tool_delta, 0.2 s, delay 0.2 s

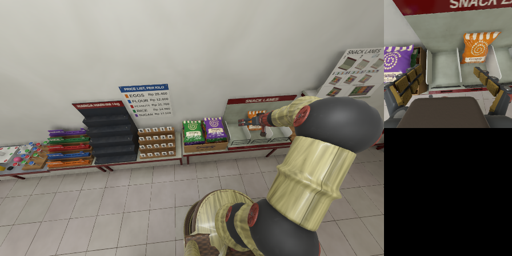R 402 699 575, -4 82 58, 100 1 6, 132. Base. Head -6 53. Camera 1790, 0 80 60, 100 0 0

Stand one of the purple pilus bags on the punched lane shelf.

R511405489504467498500 B500500500
